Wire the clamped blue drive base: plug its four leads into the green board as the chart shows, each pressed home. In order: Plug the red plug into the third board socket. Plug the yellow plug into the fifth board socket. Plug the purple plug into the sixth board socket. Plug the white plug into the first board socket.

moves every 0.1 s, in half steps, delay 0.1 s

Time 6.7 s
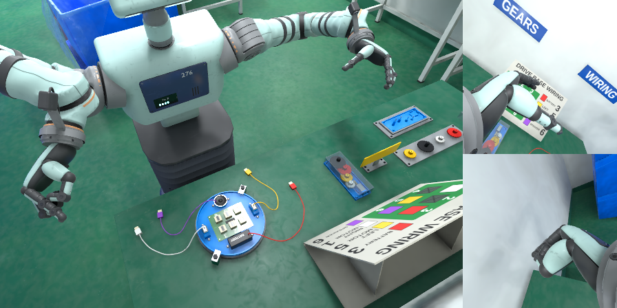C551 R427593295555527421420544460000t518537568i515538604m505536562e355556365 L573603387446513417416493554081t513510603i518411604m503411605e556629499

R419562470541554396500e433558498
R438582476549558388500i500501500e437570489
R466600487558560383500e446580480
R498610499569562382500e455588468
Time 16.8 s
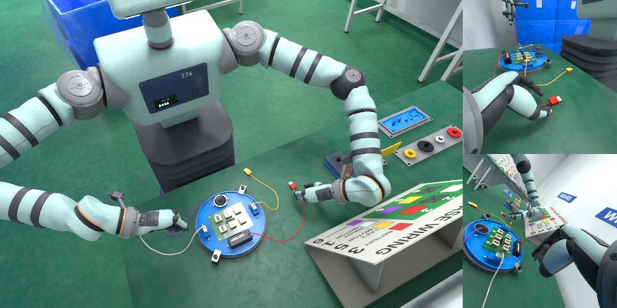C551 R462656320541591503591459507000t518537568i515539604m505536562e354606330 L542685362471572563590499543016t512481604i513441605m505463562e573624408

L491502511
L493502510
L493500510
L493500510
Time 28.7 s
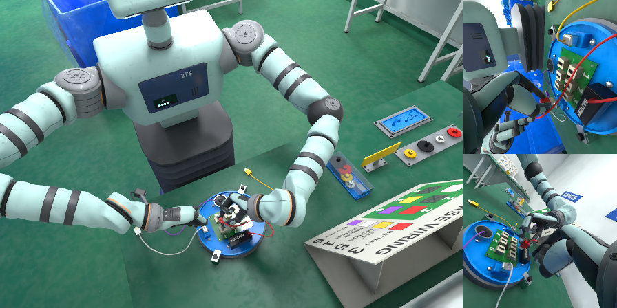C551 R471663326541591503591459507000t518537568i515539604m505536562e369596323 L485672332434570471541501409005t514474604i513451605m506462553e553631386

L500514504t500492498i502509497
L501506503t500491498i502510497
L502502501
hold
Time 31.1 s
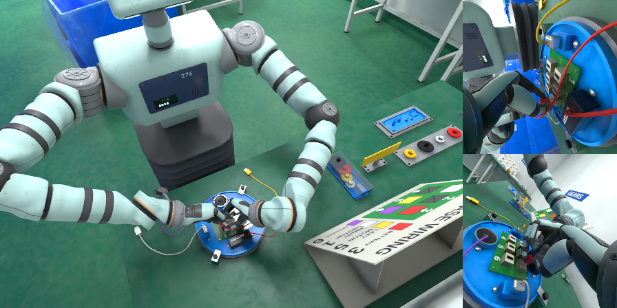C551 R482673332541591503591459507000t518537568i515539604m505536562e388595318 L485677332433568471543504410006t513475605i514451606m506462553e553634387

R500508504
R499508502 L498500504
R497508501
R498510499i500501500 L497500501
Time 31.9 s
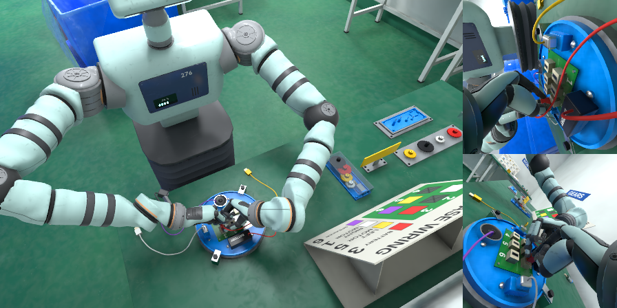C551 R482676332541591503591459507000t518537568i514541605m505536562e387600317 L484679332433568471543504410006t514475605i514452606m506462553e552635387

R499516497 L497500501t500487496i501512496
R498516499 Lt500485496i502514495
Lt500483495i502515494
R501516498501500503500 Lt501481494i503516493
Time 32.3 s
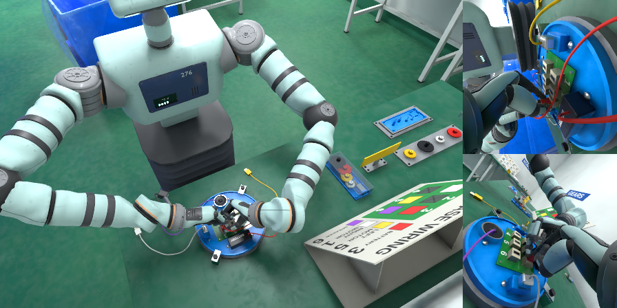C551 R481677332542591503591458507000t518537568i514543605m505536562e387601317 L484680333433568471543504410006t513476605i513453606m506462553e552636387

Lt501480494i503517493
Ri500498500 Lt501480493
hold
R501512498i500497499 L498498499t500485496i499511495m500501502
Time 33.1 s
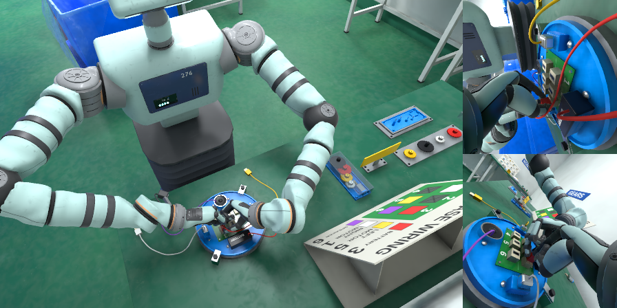C551 R482676332541591504591459507000t518537568i514543605m505536562e387600317 L484680332433568471543504410010t513478604i514446605m506463559e552636387

R498502499 L508486506t499503500i498495500m500501503
Ri501495498 L516476509t499501500i499499500m500500502
R500500500i501495498 L524464511i500501500
R499494502 L527454517504498500500t500499500
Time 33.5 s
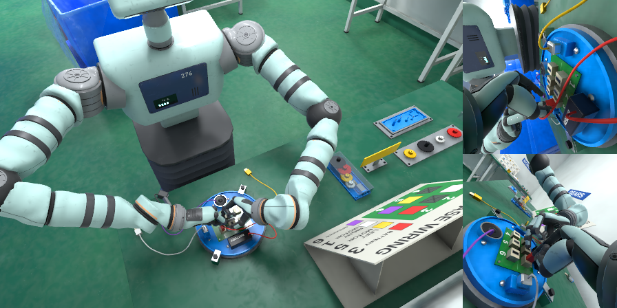C551 R482676332541591503591459507000t518537568i515540604m505536562e387600317 L488675334433568471543504410014t512480605i512442605m506464562e556633389

R497486501 L531450523510492498500
R496474505i500498499 L529456529520486496500
R494466508i500501500 L523466532529480494500
R490460513 L518482537539472491500
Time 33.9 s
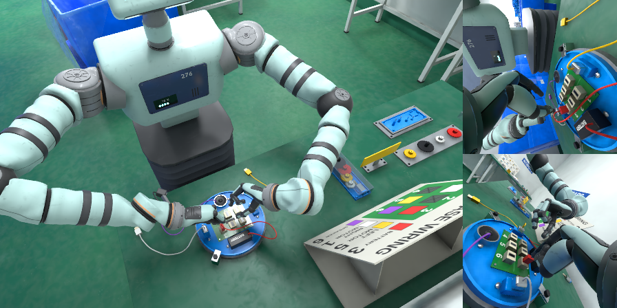C551 R481673332541591503591459507000t518536568i515537603m505536562e386597318 L494667338437573473551512415013t512479605i513442605m506464562e561629393

R484458517 L515496540544464490500
R480466519 L514504542547462489500
R479474521e491476509 L512504541549464489500
R484482517 L513504539551464490500
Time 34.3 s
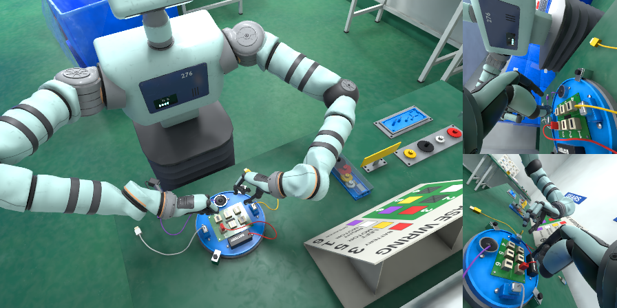C551 R477665336541591503591459507000t518536568i515537603m505536562e382588320 L498667348452587487575534444013t512479605i513442605m506464562e568628402

R490490513 L516506538550462488500
R495496506 L515506540550462488500
L513504539549462489500
L513504539549462489500
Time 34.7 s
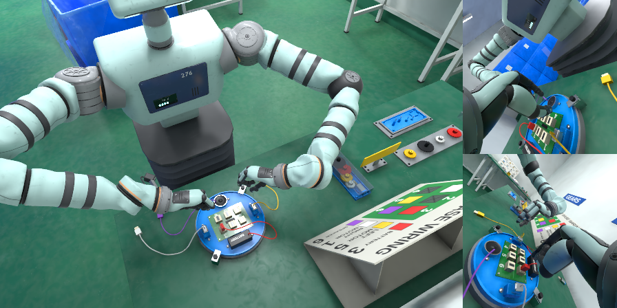C551 R475664337541591503591459507000t518536568i515537603m505536562e381586321 L501668356460591506589540478013t512479605i513442605m506464562e572627408

L516506538549462489500
L516506538549462489500
L515506540550464488500
L515506540550464488500
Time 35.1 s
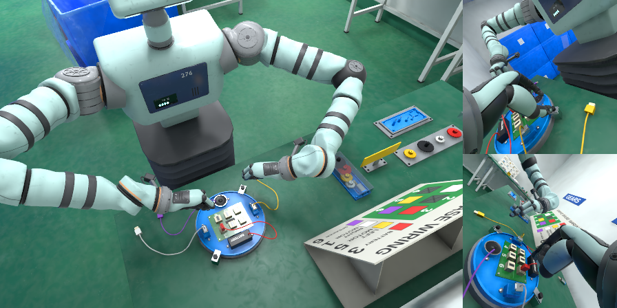C551 R475664337541591503591459507000t518536568i515537603m505536562e381586321 L505670365463588529592532520013t512479605i513442605m506464562e576625417

L514508537547462489500
L514510537544464490500
L513514534542468491500
L509524528532476493500
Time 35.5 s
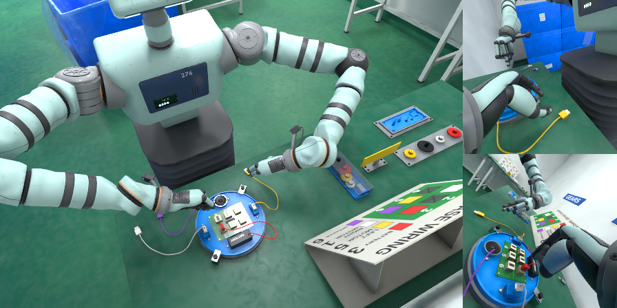C551 R475664337541591503591459507000t518536568i515537603m505536562e381587321 L509673375459576550582508556013t512479605i513442605m506464562e579620426

L503532521522484495500
L499536513
L497536507503498499500
L498526505
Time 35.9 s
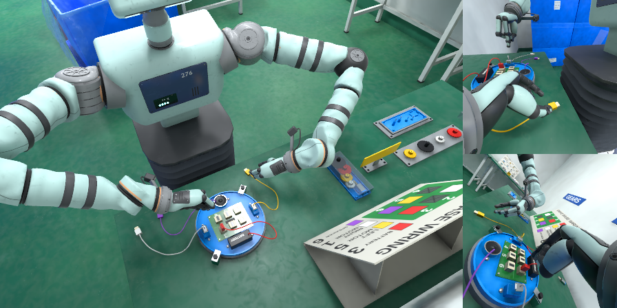C551 R475664337540591503591459507000t518536568i515537603m505536562e381587321 L509680378456572554578501562013t512479605i513442605m506464562e579622427

L498514504
L497506503
hold
hold
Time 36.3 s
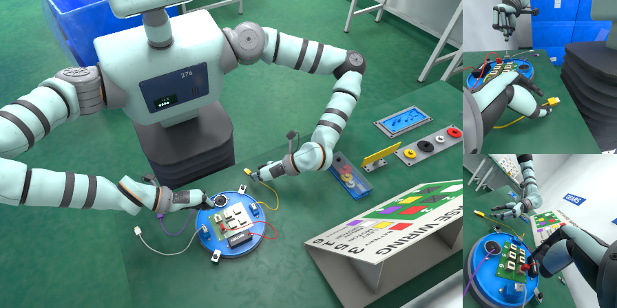C551 R475664337540591503591459507000t518536568i515537603m505536562e381586321 L509683379456572554578500563013t512479605i513442605m506464562e579625427

hold
L494500504t500502500i500498500
L487506509
L478512514
L473516516
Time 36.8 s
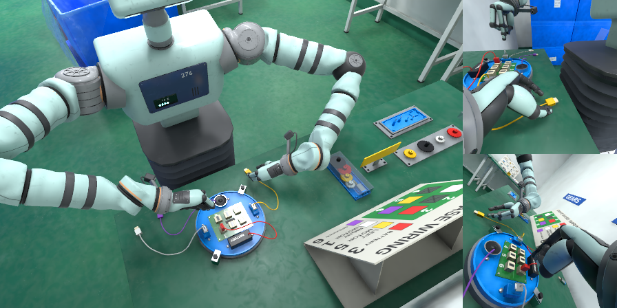C551 R475664337540591503591459507000t518536568i515537603m505536562e381587321 L506685380456572554578500562016t512480605i513440605m506464562e578626427

L481518513
L490514507
L495510502
L497506503
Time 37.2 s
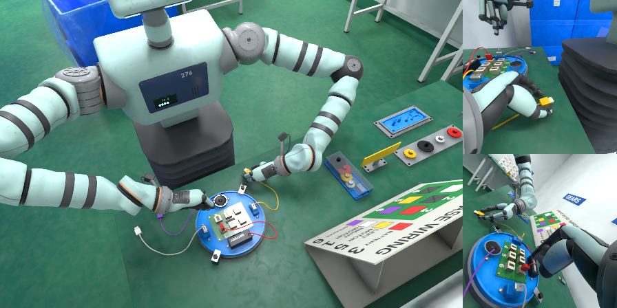C551 R475664337540591503591459507000t518536568i515537603m505536562e381587321 L504689382456572554578500563016t513481605i513440605m506464562e578628427

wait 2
Lt499495500i500504500
hold
Lt499494500i500504500
Lt499495500i500505500
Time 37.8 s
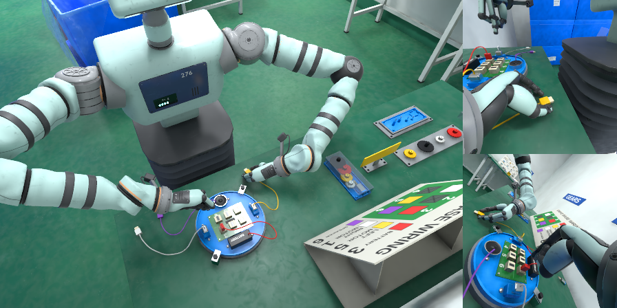C551 R475664337541591503591459507000t518536568i515537603m505536562e381587321 L504689382456572554578500563012t514477605i513442605m506464562e578628427

Lt499495500
Lt499495500i500505500
Lt498495500i500505500
Lt498494500i500506500
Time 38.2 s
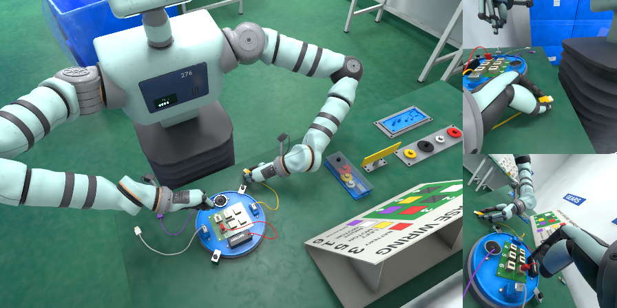C551 R475664337541591503591459507000t518536568i515537603m505536562e381587321 L503689382456572554578501563005t514472605i513446606m506464562e578628427

Lt499496498i500505498
Lt499490496i501510496m500500498
Lt500484494i502516494m500500497
Lt500483493
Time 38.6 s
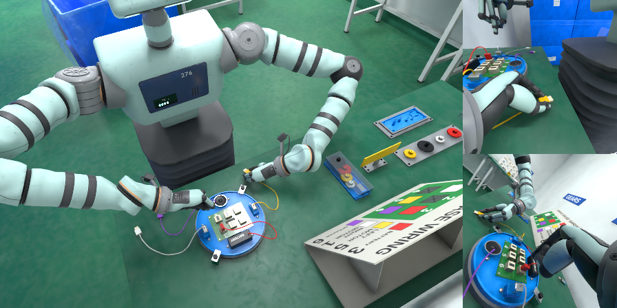C551 R475664337541591503591459507000t518536568i515537603m505536562e381587321 L503689382456572554578501563003t514471605i513448605m506463561e578629427

Lm500500497
Lm500500497
Lt501484494
Lm500500497
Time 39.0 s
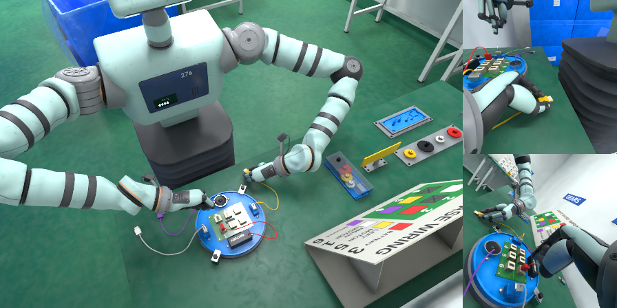C551 R475664337541591503591459507000t518536568i515537603m505536562e381587321 L503689382456572554578501563003t514471604i513448605m506463556e578629427

hold
L499496502
L499490502m500500498
L498478499498502499500t501487496i503514496m500500498
L497464497493506501500t500492498i501509497
L494456493485512504500t500494499i501507498m500499499
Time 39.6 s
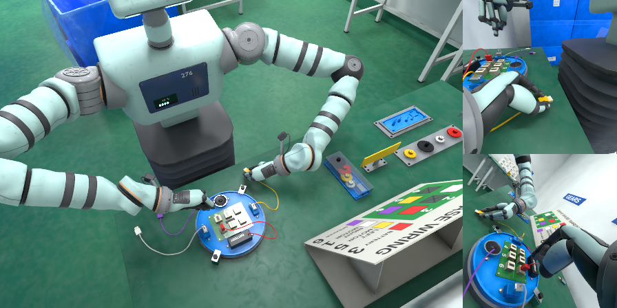C551 R475664337540591503591459507000t518536568i515537603m505536562e381587321 L503686381457573554579501562003t514471604i513447606m506463554e578626427

L491454485473522505500t500493498
L488458479464530508500
L486460474457534511500
L486460472455538512500
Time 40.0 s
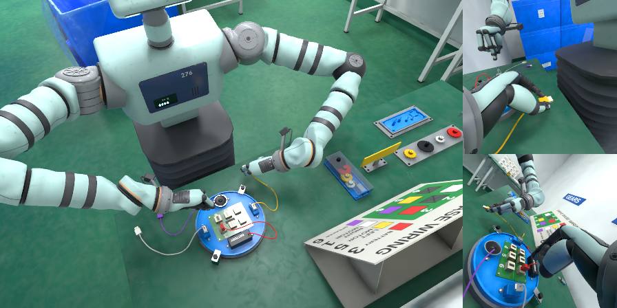C551 R475664337540591503591459507000t518536568i515537603m505536562e381587321 L502677377462582543588518544004t513471605i513447605m506462553e578625423

L486460474453538511500i501508497
L486462474453538511500t501490497i502510497
L487466472453538511500t501488496i502511496
L485472471453538511500t501487495i502512496
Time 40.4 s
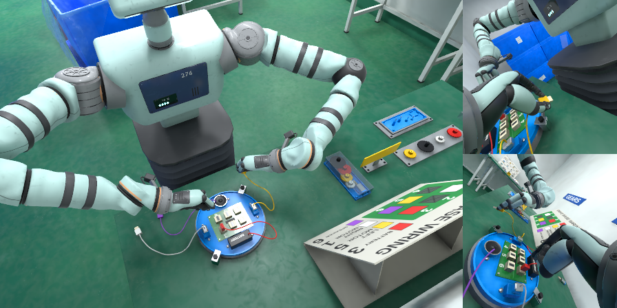C551 R475664337540591503591459507000t518536568i515537603m505536562e381586321 L499670371464590526593534511004t514471605i513448605m506462553e576625419

L486480469454538510500t501485494i502514495
L485488465452538509500t501484494i502516495
L484494464451538511500
L484498464453538511500
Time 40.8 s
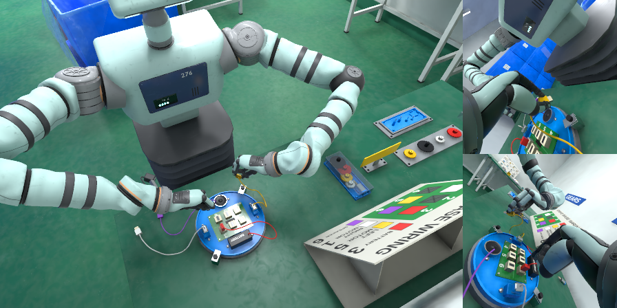C551 R475664337540591503591459507000t518536568i515537603m505536562e381586321 L496666362460592500586538465003t514471604i513447605m506462553e572627409

L484500464453538511500i503516494
L484500462451538511500t501490497i502511496m500500499
L484500462451538511500t501494498i501507498
L486502463454538510500
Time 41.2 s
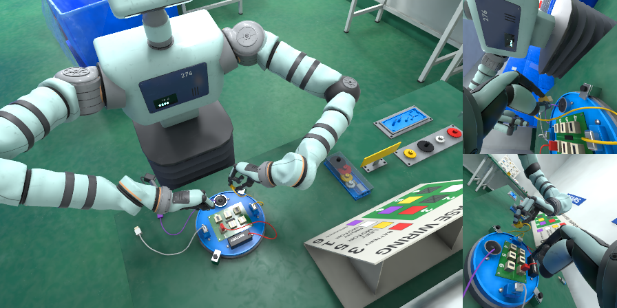C551 R475664337540591503591459507000t518536568i515537603m505536562e381586321 L492666352449584482567525430003t514471604i513448605m506462553e567629401

L485504465456536510500m500500501
L487508470461530509500t500492498i501508498
L492516479472520505500i501507498
L495522487481512502500
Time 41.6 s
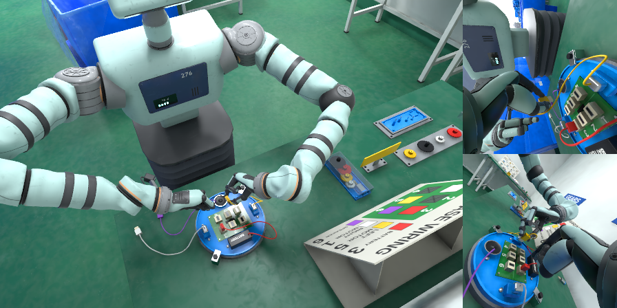C551 R475664337541591503591459507000t518536568i515537603m505536562e381586321 L489668345438573473547507412004t514471604i513447605m506462553e563629396

L497526497490506502500t499492498i501508498
L499526502
L499520502
L499512502
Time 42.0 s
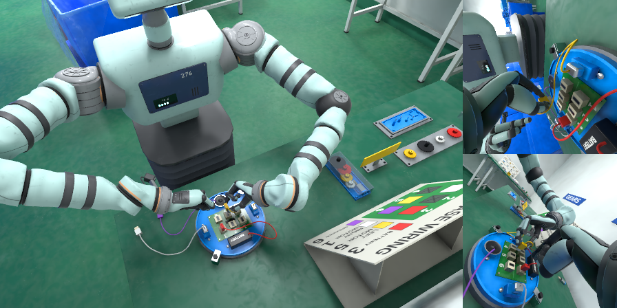C551 R475664337541591503591459507000t518536568i515537603m505536562e381586321 L488674343435570471541500409004t513471605i513447606m506462553e561632395

L499504502
L501500503
hold
hold
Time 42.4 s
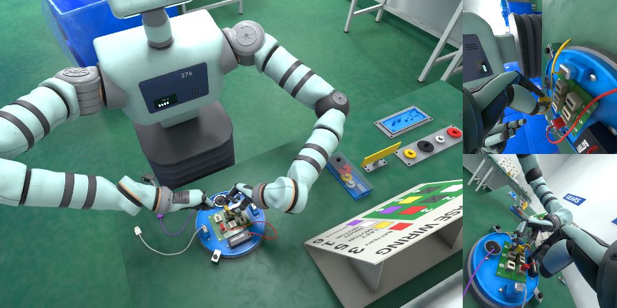C551 R475664337541591503591459507000t518536568i515537603m505536562e381586321 L488676343435570470541500409004t513471605i513447606m506462553e561633395

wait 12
R500496504
hold
hold
hold
R509504509 L497498501
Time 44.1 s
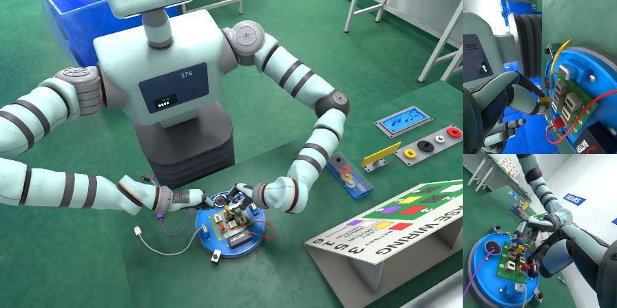C551 R475664337541591503591459507000t518536568i515537603m505536562e382586321 L488676343435570470541500409004t513471605i513447606m506462553e561633395

R521510516 L498500499502500501500
R531518523 L500504500
R538524528 L500504500501500503500
R531526523 L500504500
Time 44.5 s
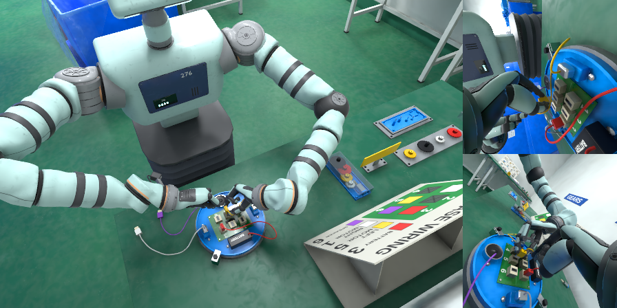C551 R481667340540591504591459507000t518536568i515537603m505536562e392588319 L488677342434570471541501409004t513471605i513447606m506462553e560634394

R520524514498500499500e538518493 L499504502
R510518507 L498502504
R505512502 L498500504
R503510503 L499500502
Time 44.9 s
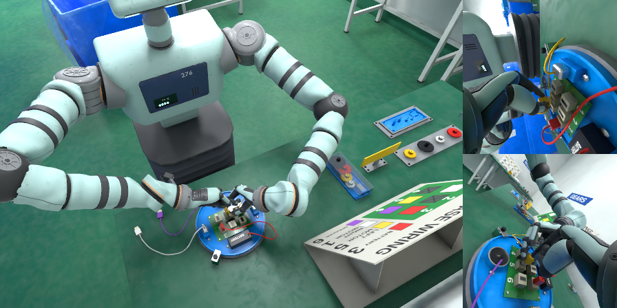C551 R485673343541591503591459507000t518536568i515537603m505536562e398591318 L488678342434569471541502409004t513471605i513447606m506462553e560634394

R501510503
R500508500 L497500501
R498508499i499502501 L497500501
R496510498 L497500501
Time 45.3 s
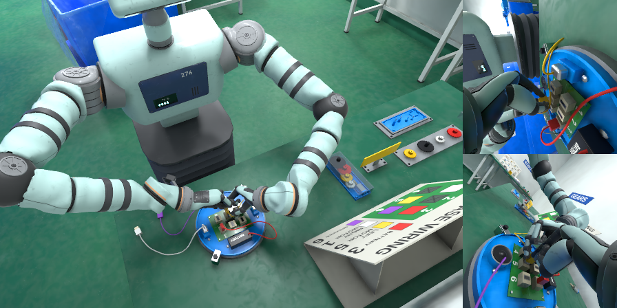C551 R485674343541591503591459507000t518536568i515537603m505536562e398593317 L488678342434569471541502409004t513471605i513447606m506462553e560634394

R496514498i499503501 L497502501t501491497i502509497
R499516497i499503501 L498502499
R499518497i499503501 L498502499t501489497i502511497
R499518497i499503501 L498502499t500487496i501512496
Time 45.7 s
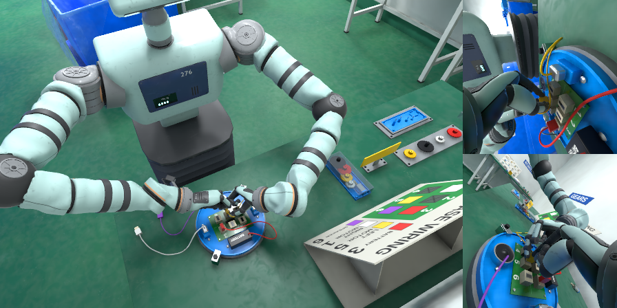C551 R485676343541591503591459507000t518537568i515540604m505536562e398595317 L488680342434569471541502409004t514471605i514448605m506462553e559635394

R497518497 L497500501t500486495i501514495m500500499
R499518497 Lt500484494i502515494
Lt501482493i503516494
Ri500499500
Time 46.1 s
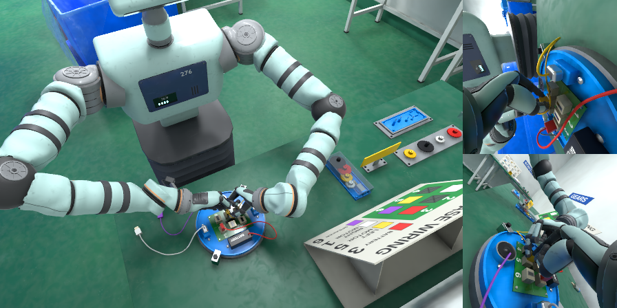C551 R485676343542591503590458508000t518537568i514543605m505536562e397596317 L488680342434569471541502409004t514472605i513449605m506462553e559635394

hold
Ri500498499 Lt501482494
R502512496 Lt500488496i501510497m499500502
R502510496 Lt499499499i499501499m499501505
R501508498i501495498 Lt499506500i499494500m500501508
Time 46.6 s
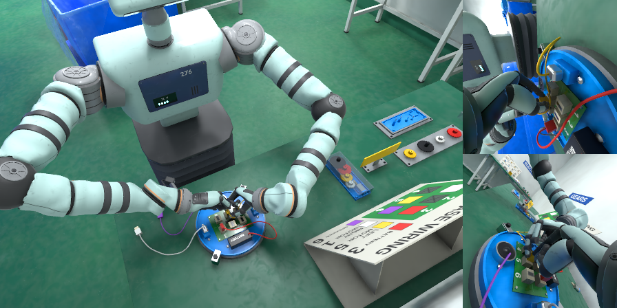C551 R485676343542591503590458507000t518537568i514543605m505536562e397596317 L488680342434569471541502409004t514472605i514449605m506462553e559635394

R499506497 L500496500t499507500i499494500m500501507
R499504497 L504492502t499507500i499494501
L506488505t500504500i500497501
R498502499e509496500 L514476508t500501500i500499500m500500502
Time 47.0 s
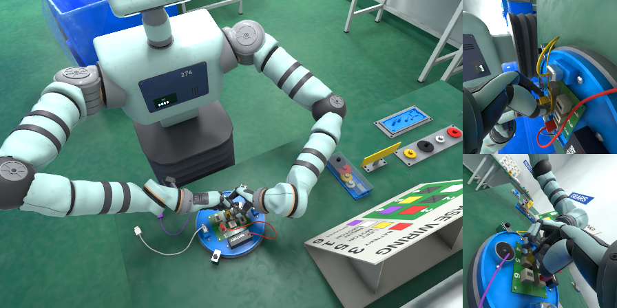C551 R485676343541591503591459507000t518537568i514542605m505536562e397596317 L488680342434569471541502409012t513478605i513443605m505464561e560635394

R498500499i500496499 L524462511i500501500
R500494500i500495499 L531448514
R498486499i501494498 L536436517
R494470499i500498499 L536434518
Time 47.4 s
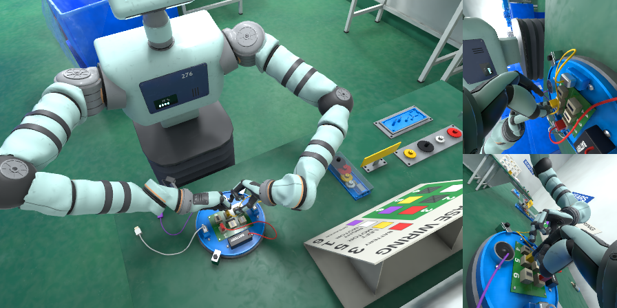C551 R485676342541591503591459507000t518537568i515539604m505536562e398594317 L493672344434569471542502409014t513479605i513442606m505464562e564631398

R487456499 L531440519502502501500
R473452492i499503501 L524456515
R461452484 L516474509
R454458481i499503501e433478516 L507488503
